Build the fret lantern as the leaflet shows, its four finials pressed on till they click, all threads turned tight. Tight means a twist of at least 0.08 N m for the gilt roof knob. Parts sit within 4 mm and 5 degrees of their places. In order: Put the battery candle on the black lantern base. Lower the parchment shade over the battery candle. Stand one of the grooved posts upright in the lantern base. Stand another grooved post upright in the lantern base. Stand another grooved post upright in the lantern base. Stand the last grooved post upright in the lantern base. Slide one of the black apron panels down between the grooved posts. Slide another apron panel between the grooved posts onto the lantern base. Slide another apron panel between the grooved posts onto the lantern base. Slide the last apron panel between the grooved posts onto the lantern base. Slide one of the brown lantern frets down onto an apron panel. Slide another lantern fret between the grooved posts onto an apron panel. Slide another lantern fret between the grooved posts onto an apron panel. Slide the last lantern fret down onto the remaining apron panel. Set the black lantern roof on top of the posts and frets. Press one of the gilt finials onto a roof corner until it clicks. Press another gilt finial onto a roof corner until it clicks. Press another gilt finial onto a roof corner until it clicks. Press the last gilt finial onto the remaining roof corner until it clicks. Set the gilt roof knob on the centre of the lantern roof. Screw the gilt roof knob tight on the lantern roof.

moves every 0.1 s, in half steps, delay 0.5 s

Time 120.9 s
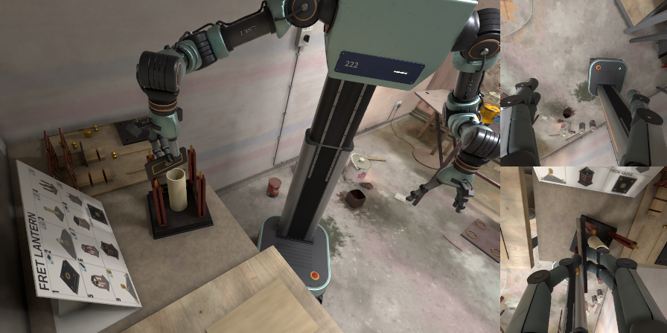C542 R462625383494600506431492572002t500490645i512509646m488508646e471583457 L665656396500600500401500514126t500575645i512426647m488426647e699614466

R505518509503510501500
hold
hold
hold
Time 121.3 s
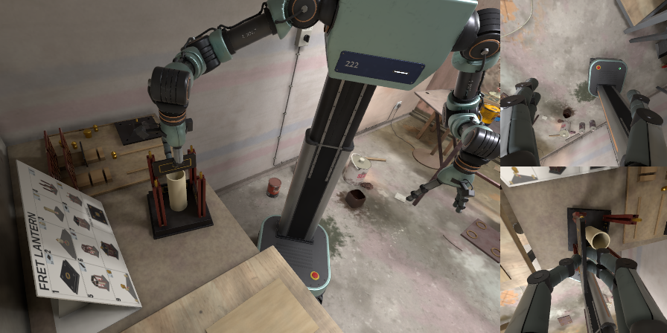C542 R465632390493599514457484589002t500490645i512509646m488508646e473587459 L666656396500600500401500514126t500575645i512426647m488426647e699614466

hold
R502498503499500503500
R505502504498500504500
R505508504498498504500
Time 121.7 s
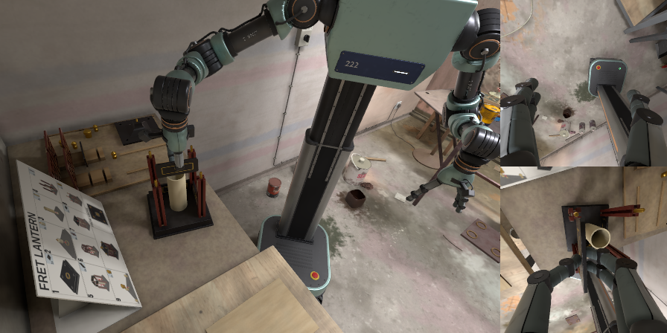C542 R466636391494598517463482591002t500490645i512509646m488508646e475590460 L666656396500600500401500514126t500575645i512426647m488426647e699614466

R504510502
R503510501
R501508502
R501508502
R502510503
R502510503
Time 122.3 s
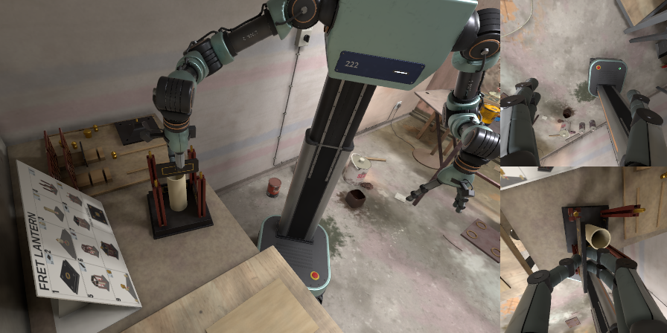C542 R466637391492598516463482591002t500490645i512509646m488508646e475590461 L666656396500600500401500514126t500575645i512426647m488426647e699614466

R502508503
R501508502
R503510501
R503510501
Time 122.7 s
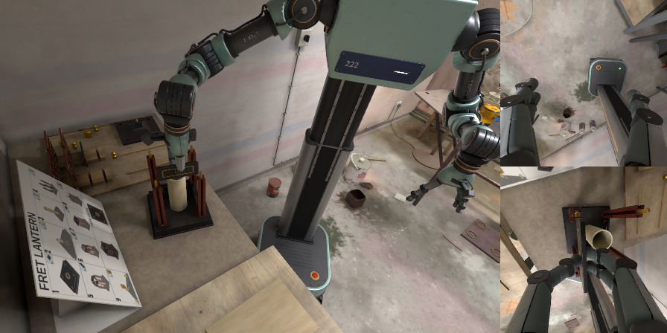C542 R466639391491598515462482591002t500490645i512509646m488508646e476591461 L666656396500600500401500514126t500575645i512426647m488426647e699615466

R501508502
R502508503
R502508503
R502510503
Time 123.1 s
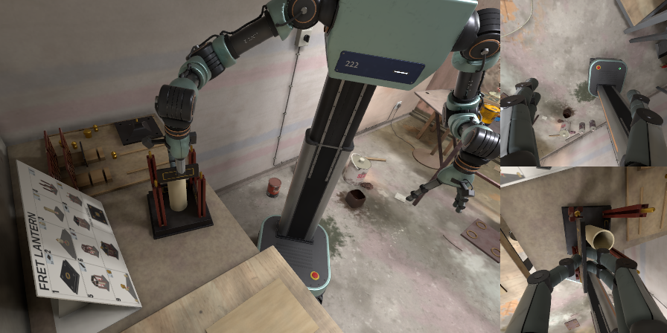C542 R466642391491598515462482591002t500490645i512509646m488508646e477593461 L666656396500600500401500514126t500575645i512426647m488426647e699614466

R501510502
R501508502
R501506502
hold
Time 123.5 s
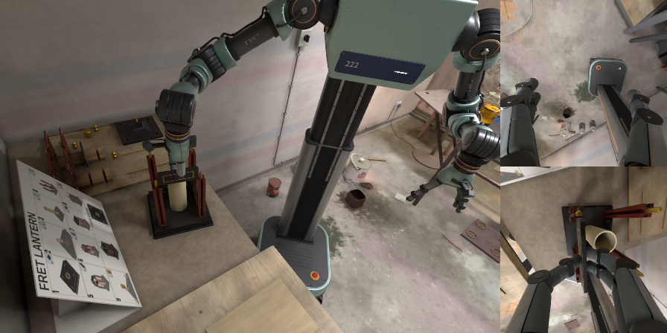C542 R466644391491598515462482591002t500490645i512509646m488508646e478594461 L666656396500600500401500514126t500575645i512426647m488426647e699614466

hold
hold
R503516501
R503536501501500502500
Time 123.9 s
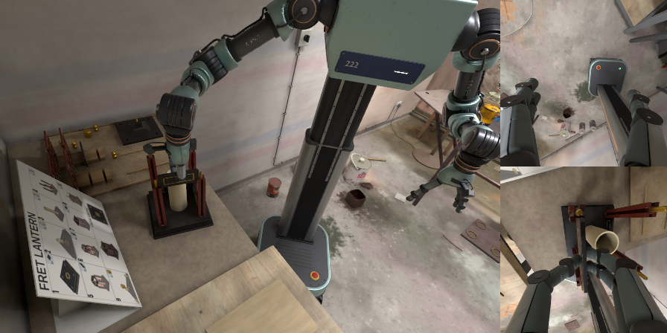C542 R466647391491598515462482591002t500490645i512509646m488508647e479596461 L666656396500600500401500514126t500575645i512426647m488426647e699614466

R501546502506500503500
R500546500510500506500
R502546499513500506500
R504546500516500507500
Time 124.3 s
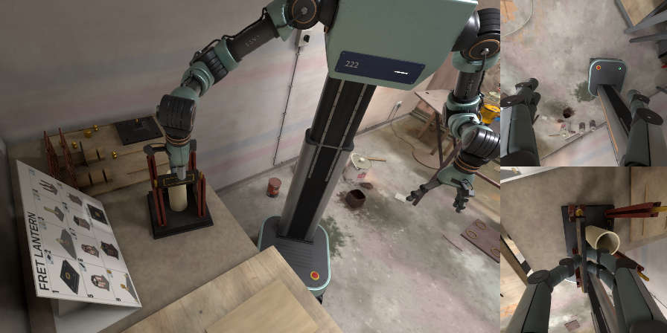C542 R466647391491598515462482591002t500490645i512509646m488508647e479596461 L666656396500600500401500514126t500575645i512426647m488426647e699614466

R504548500518500508500
R503548501518500508500
R503548501513500506500
R503546501507500505500
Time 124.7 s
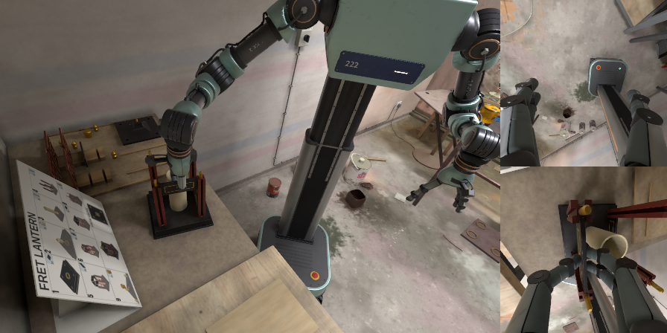C542 R466657391490598519463478590002t500490645i512509646m488508647e486603458 L666656396500600500401500514126t500575645i512426647m488426647e699615466

R501548502
R499548503501500502500
R499548503
R501546502
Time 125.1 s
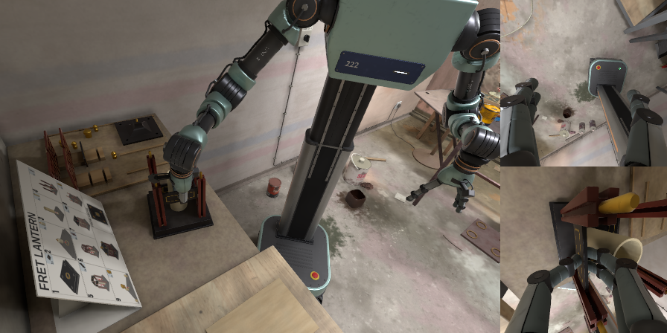C542 R466667391485594532464465586002t500490645i512509647m488509647e496611449 L666656396500600500401500514126t500575645i512426647m488426647e699614466

R501536502
R501530502
R499522503
R499514503i500493497
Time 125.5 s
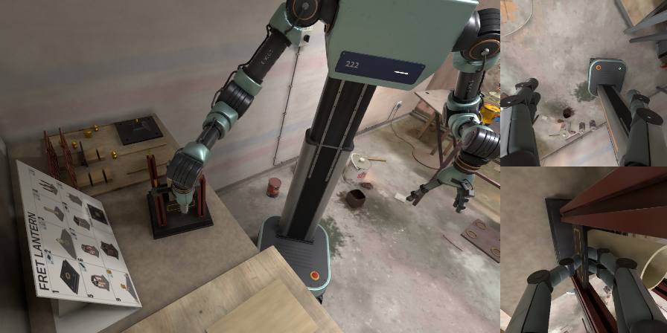C542 R466678391483592536465461585002t500490645i512509647m488509647e501613445 L666656396500600500401500514126t500575645i512426647m488426647e699614466

R501506502
hold
hold
R501500502t500506498i500494498m500495498
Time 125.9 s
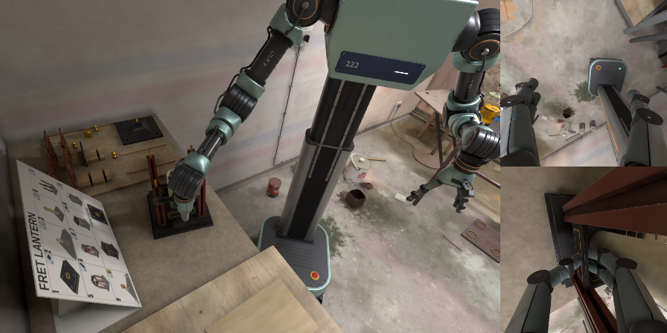C542 R466687391483592536465461585002t500490645i512509647m488509647e504614442 L666656396500600500401500514126t500575645i512426647m488426647e699614466

R501502502t500502499i500498499m500498499
R501500502t500499500i500501500m500501500
R501498502t500498500i500502500m500502500
R499496503t500496500i500503500m500503500
R499492503t500496500i500504500m500504500
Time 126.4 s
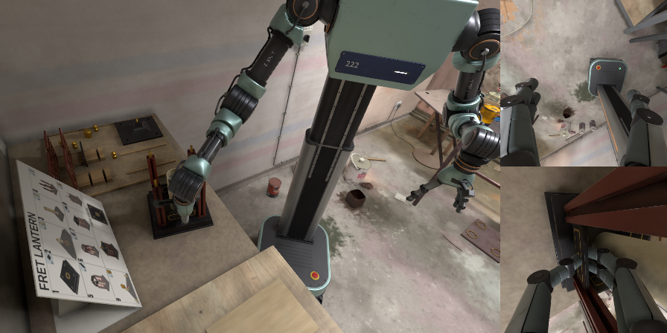C542 R466689391483592535465461585002t500490645i512509647m488509647e505614441 L666656396500600500401500514126t500575645i512426647m488426647e699614466

R503472501i500504500m500504500
R506454494500498500500t500497501i500504500m500505500
R518446478500492500500
R533444458501482502500t500498501
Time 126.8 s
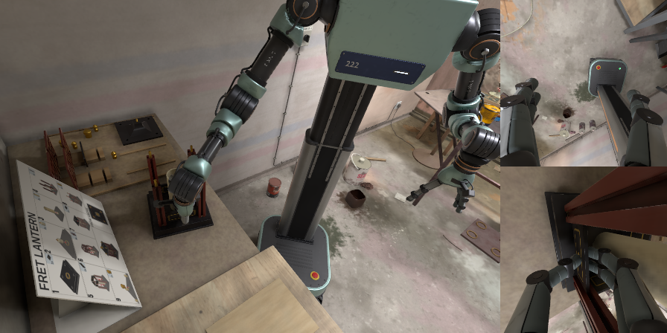C542 R466689391483592536465461585006t500488645i512511647m488511647e505614441 L666656396500600500401500514126t500575645i512426647m488426647e699614466

R552448431504468502500t500498500
R559448406504454502500
R545444391505440504500
R516442392506430506500
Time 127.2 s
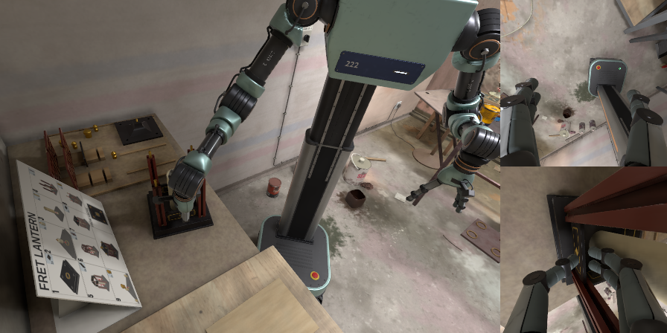C542 R467682390482592535464461585014t500484645i512515647m488516647e504614443 L666656396500600500401500514126t500575645i512426647m488426647e699614466

R466442409506426506500
R422450437505428504500
R392456461504436502500
R388466482504448502500
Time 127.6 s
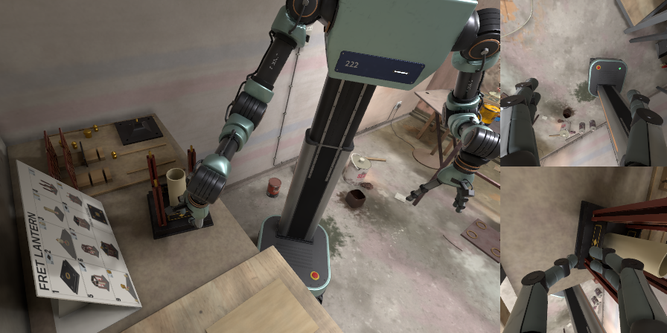C542 R477672373472591531444459571018t500482646i512516647m488517647e512615434 L666656396500600500401500514126t500575645i512426647m488426647e699615466

R406476494501464502500
R439486498501478502500
R470490501499488503500
R492494502
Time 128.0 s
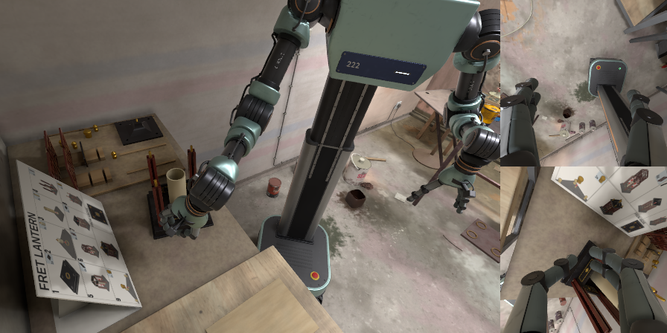C542 R468660354456589516417454532018t500482645i512516647m488517647e515611423 L666656395500600500401500514126t500575645i512426647m488426647e699614466

hold
hold
hold
hold
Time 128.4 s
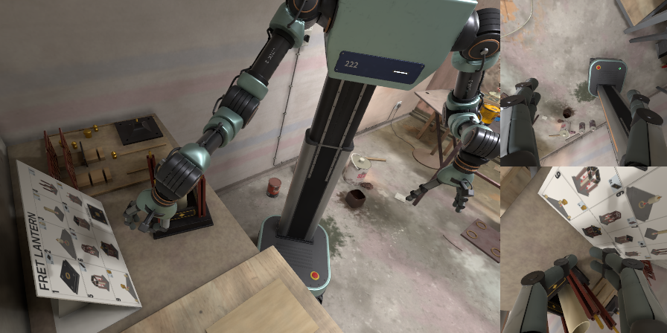C542 R450656352453588506413452511018t500482645i512516647m488517647e505606423 L665656396500600500401500514126t500575645i512426647m488426647e699614466

R501500502
hold
hold
hold
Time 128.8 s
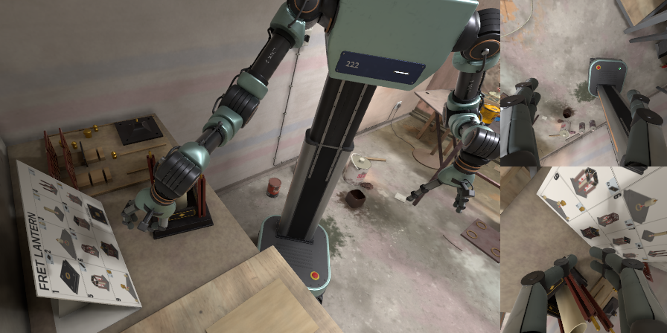C542 R450656352452588505413452510018t500482645i512516647m488517647e504606424 L666656396500600500401500514126t500575645i512426647m488426647e699614466

B499497499
B498489495
B495477489
B492465484
B489454479
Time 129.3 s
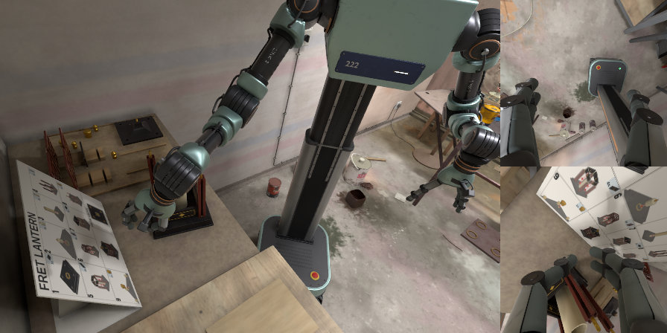C542 R450656352452588505413452510018t500482645i512516647m488517647e505606424 L666656396500600500401500514126t500575645i512426647m488426647e699614466

B488446475
B486440472
B486437471
B485436470
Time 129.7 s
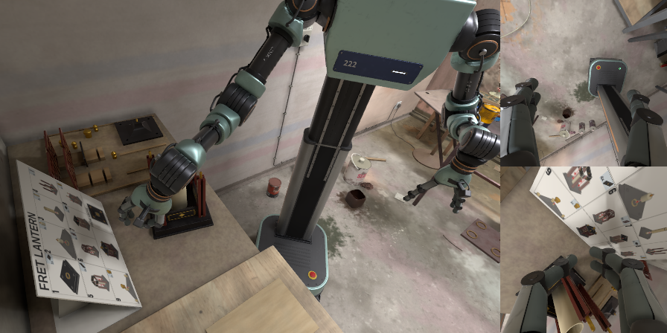C542 R445655356451587506414451512018t500482645i512516647m488517647e500606427 L662657396499600500401499515126t500575645i512426647m488426647e694614466

B485439471
B486445473
R504496502500500500500 B489451476
B491460481
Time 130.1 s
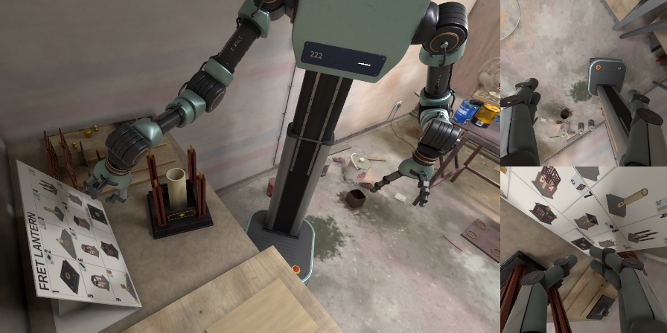C542 R414656376453588510414452518018t500482645i512516647m488517647e475606443 L633656401500600500402500522126t500575645i512426647m488426647e672614468

B493469486
B496482492
hold
hold
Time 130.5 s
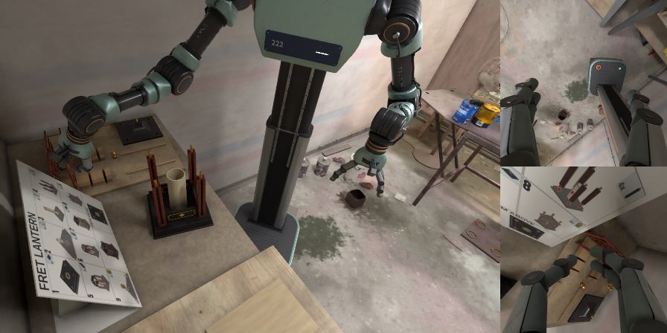C542 R381656403454588514416452525018t500482645i512516647m488517647e448606464 L602656409501600500405500530126t500575645i512426647m488426647e647614472

R504496519501488497500 B500500500
R494500545501474495500
R479508579501458490500
R474516603499444487500
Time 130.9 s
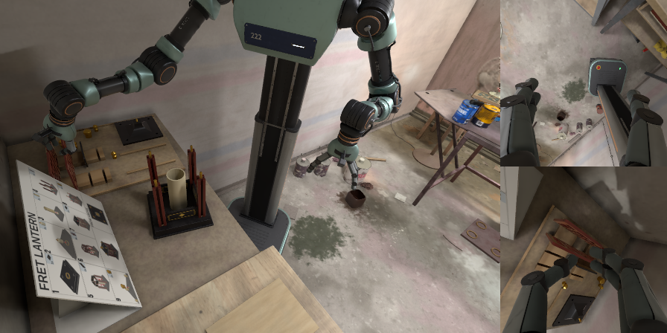C542 R365657418455588515417452529018t500482645i512516647m488517647e435606476 L585656414501600500406501535126t500575645i512426647m488426647e634614475

R474528614500434484500
R478538614502430483500
R483552602503434485500
R485566590502442487500
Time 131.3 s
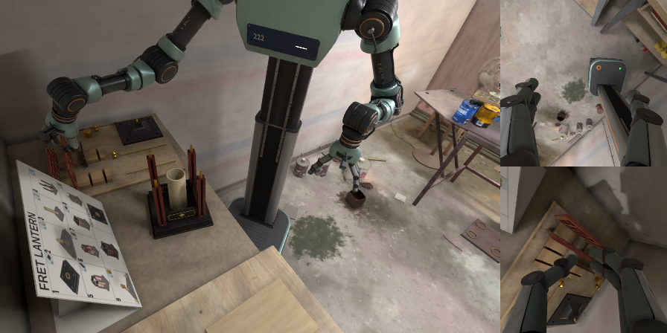C542 R366656421455588512414453521018t500482645i512516647m488517647e433607483 L587657413500600501406500535126t500575645i512426647m488426647e634614475

R489574564501460490500
R492572539500476493500
R497558518
R500540507500496500500
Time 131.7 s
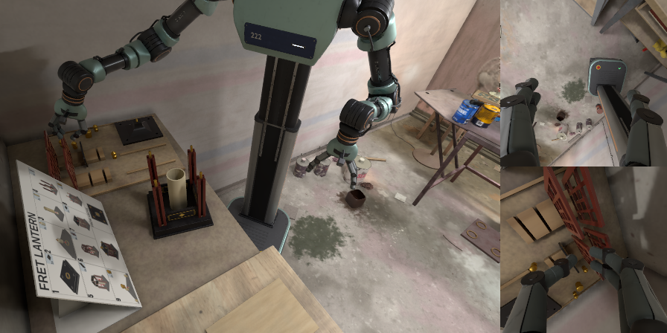C542 R360663444463593494409463479018t500482645i512516647m488517647e421601515 L585656414500600500406500535126t500575645i512426647m488426647e633614475

R504518502
R505504501
hold
hold
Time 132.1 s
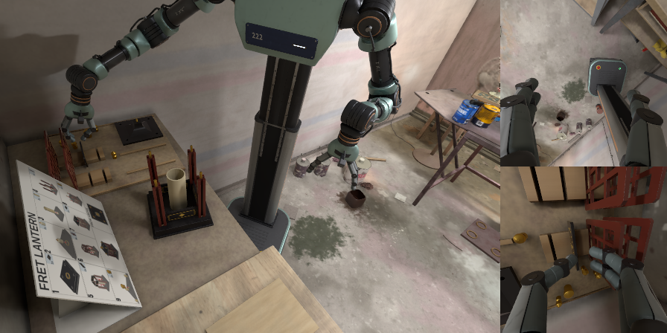C542 R357678458474595485418470451018t500482645i512517647m488517647e420596525 L586656414500600500406500535126t500575645i512426647m488426647e633615475

hold
R501498502
hold
R499504503
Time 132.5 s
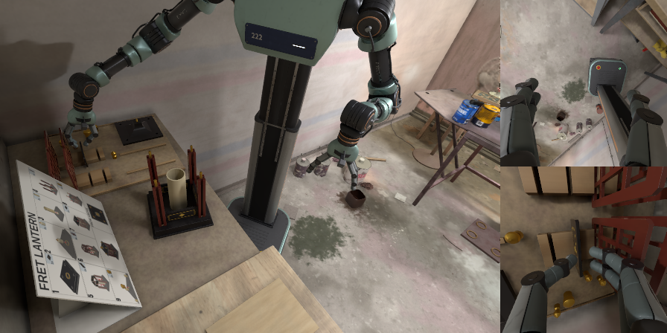C542 R357684459474595485419470450018t500482645i512517647m488517647e422599523 L586656414500600500406500535126t500575645i512426647m488426647e633615475

R498516504
R498528504499500498500
R499532503
R501530502t500505500i500494500m500494500
R501526502
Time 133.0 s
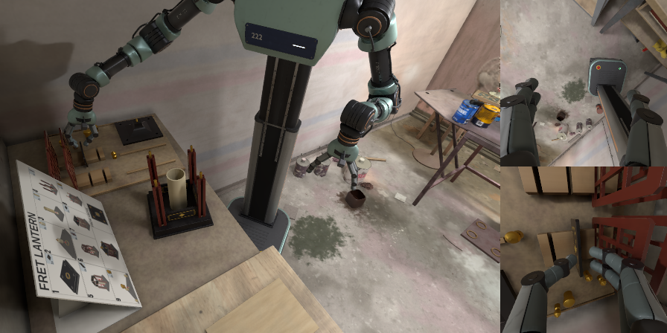C542 R357684459474595485419470450018t500482645i512517647m488517647e422599523 L586656414500600500406500535126t500575645i512426647m488426647e633615475

R501518502t500505500i500494499m500493499
R503508501t500505500i500494499m500493499
Rt500505500i500494500m500494500
R502498503t500503500m500495500
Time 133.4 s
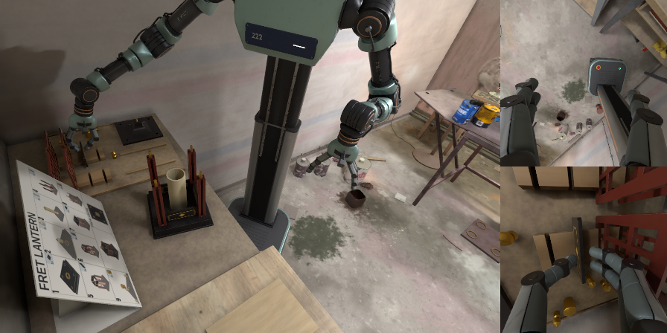C542 R356690459475596484419471450018t500482645i512516647m488517647e423602519 L586656414500600500406500535126t500575645i512426647m488426647e633615475

Rt500502499i500499499m500498499
Rt500506497i500497497m500496497
R501500502t500509495i500494496m500494496
Rt500509496
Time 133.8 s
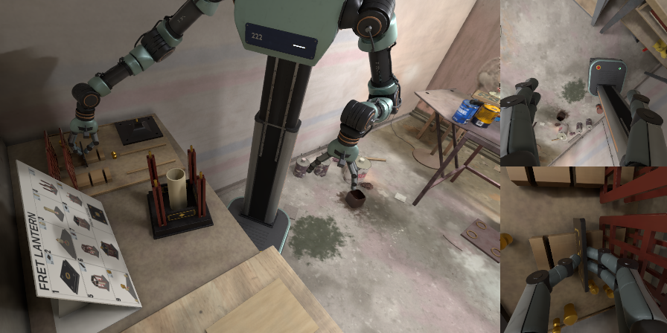C542 R356694459475596484419471450005t500488646i512510647m488510647e425604516 L586656414500600500406500535126t500575645i512426647m488426647e633615475

hold
Rm500493498
hold
R502496499
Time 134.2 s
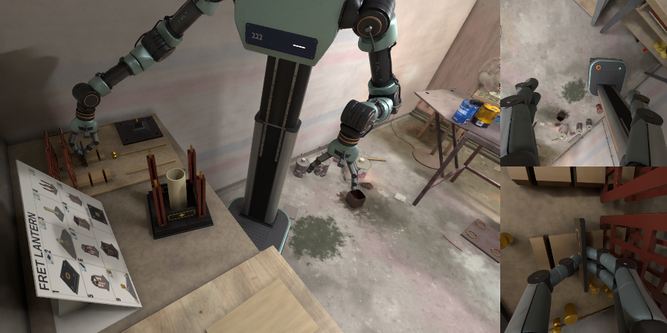C542 R356694459475596484419471450003t500489645i512509646m488509647e425604516 L586656414500600500406500535126t500575645i512426647m488426647e633615475

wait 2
R501496502
hold
R501492502
R501474502
R503452501500496500500
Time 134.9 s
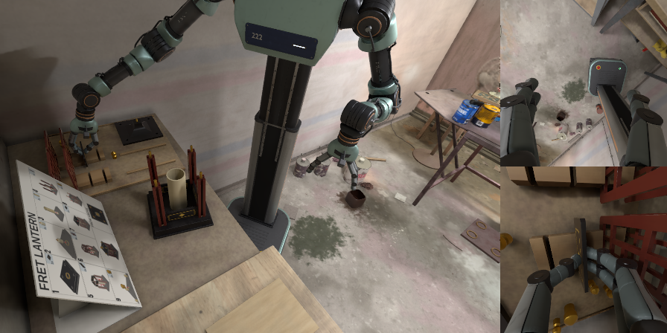C542 R356694459475596484419471450002t500489645i512509646m488508647e425604516 L586656414500600500406500535126t500575645i512426647m488426647e633615475

R514438496500486500500
R529432490503470501500
R549426481504448500500
R566424471506428499500
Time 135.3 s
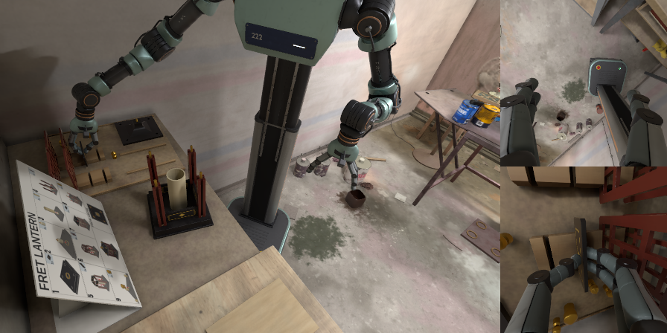C542 R356693459475596484419471450002t500489645i512509646m488508647e425604516 L586656414500600500406500535126t500575645i512426647m488426647e633615475

R579422466506414499500
R587418459506404499500
R590418460508400498500
R589420458508398498500
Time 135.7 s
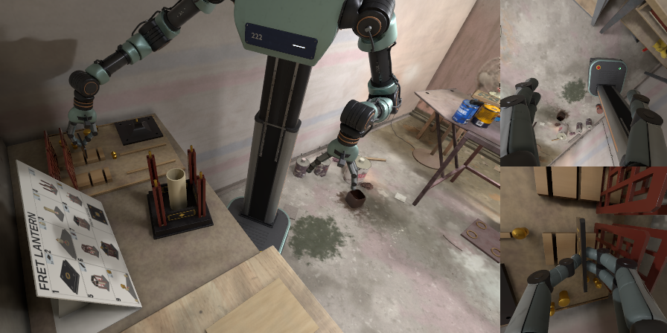C542 R360680457477596482428471437002t500489645i512508646m488508647e421598524 L586656414500600500406500535126t500575645i512426647m488426647e633615475

R587426459508402498500
R584426458508404498500
R576434463506416499500
R564446470504428500500
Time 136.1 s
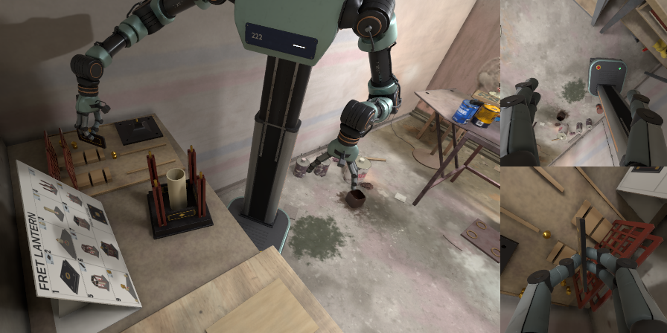C542 R377663449491597477481475405002t500489645i512508646m488508647e415585532 L586656414500600500406500535126t500575645i512426647m488426647e633615475

R548462479504448500500
R533472485504466500500
R517486493502482499500
hold
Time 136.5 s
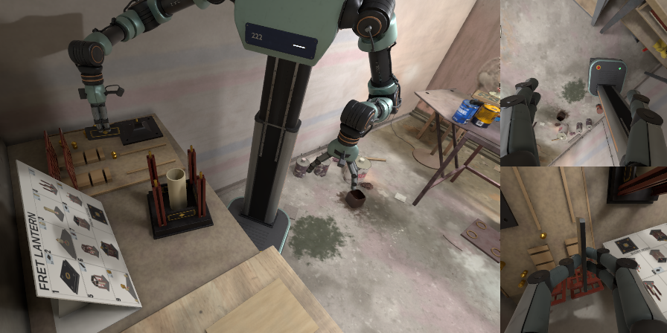C542 R395648441507598482548481414002t500489645i512508646m488508647e412583529 L586656414500600500406500535126t500575645i512426647m488426647e633615475

hold
hold
R502498503
B500500501
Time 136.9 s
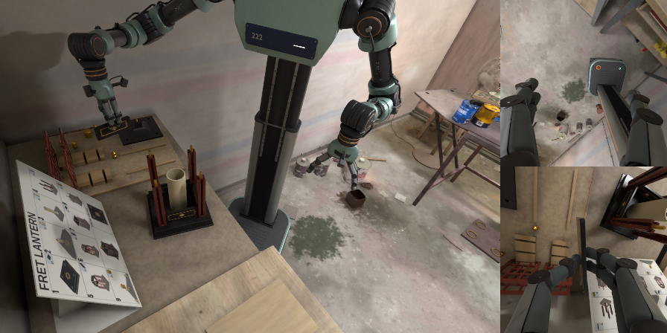C542 R404641436512599489574483434002t500489645i512508646m488508647e415592521 L586656414500600500406500535126t500575645i512426647m488426647e633615475

B500498509
B499496523
Rm500493496 B498493539
B497490552
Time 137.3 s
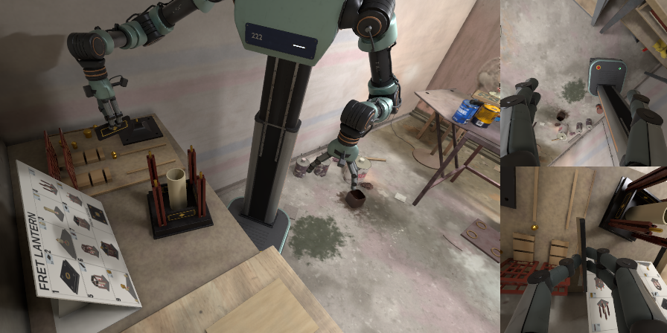C542 R405641436513599489574483435002t500489645i512508646m488508647e416592520 L586656414500600500406500535126t500575645i512426647m488426647e633614475

B497488563
B497487569
B497487570
B497487567
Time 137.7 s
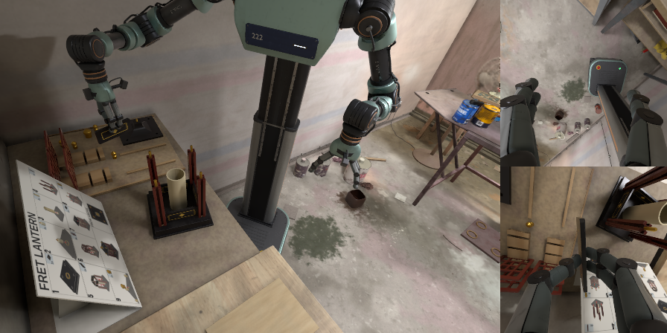C542 R407641431513599489577483439002t500489645i512508646m488508647e414592516 L589656416500600500405500530126t500575645i512426647m488426647e633615478

B497489562
B497491551
B498493537
R502496503 B499496519
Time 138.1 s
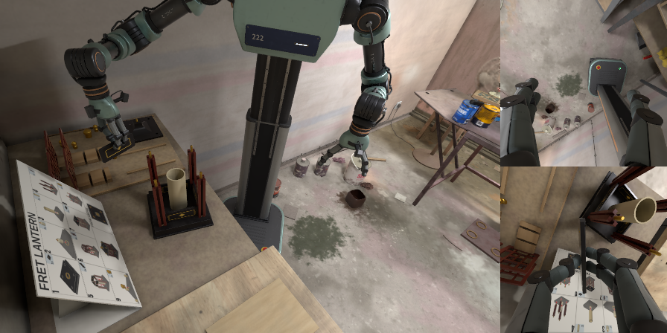C542 R418641410515599492587483454002t500489645i512508646m488508646e410592496 L600656430500600500401500512126t500575645i512426647m488426647e632614498

hold
hold
hold
hold
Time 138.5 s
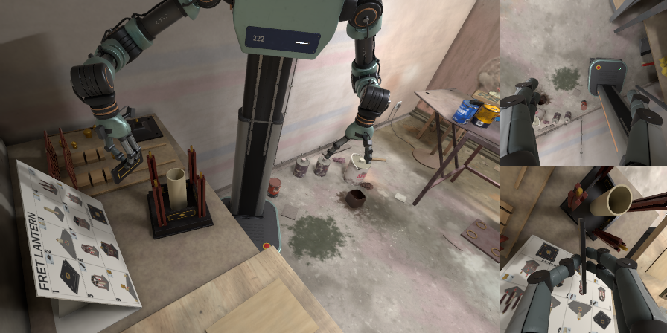C542 R431641392516599495594483470002t500489645i512508646m488508646e409592475 L607656443500600500400500495126t500575645i512426647m488426647e627614517

hold
hold
R509490508500486500500
R521480516500470500500
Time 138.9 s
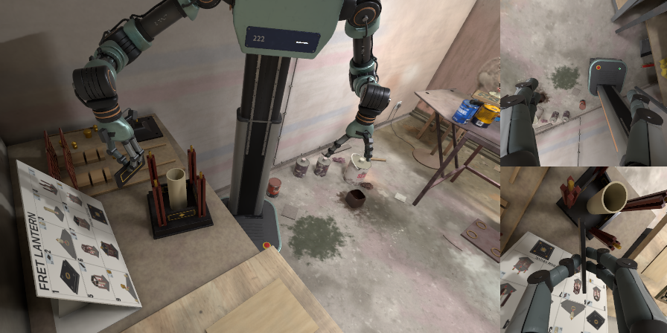C542 R433641391516599495594483472002t500489645i512508646m488508646e409592471 L608656445500600500400500493126t500575645i512426647m488426647e626614520

R532472523500452500500
R538466529499440498500i500494498m500494498
R539470531499436498500
R533480529500442500500
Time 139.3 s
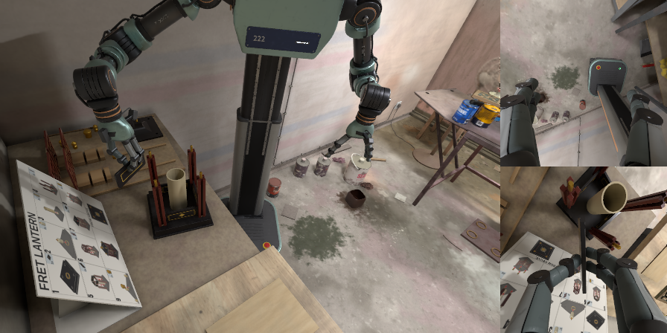C542 R433641391516599495595483473002t500489645i512508646m488508646e409592471 L608656445500600500400500493126t500575645i512426647m488426647e626614520

R525496523500456500500
R516510516500472500500
R509510508
R505502504502496499500
